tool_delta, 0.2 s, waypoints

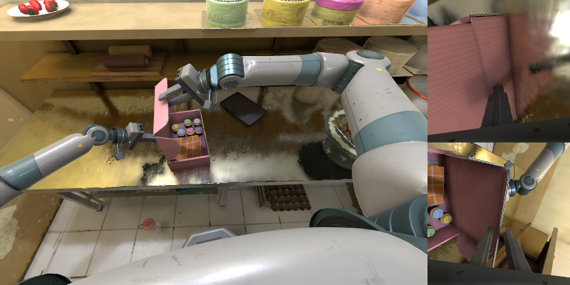R -169 370 449, -83 52 19, -55 -83 -10, 26. L -238 595 444, 68 62 39, -63 76 -12, 0. Base. Head -12 54. Camera 662, 0 81 58, 100 0 0

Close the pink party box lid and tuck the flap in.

R491500474500500500500 L500500500500500500501
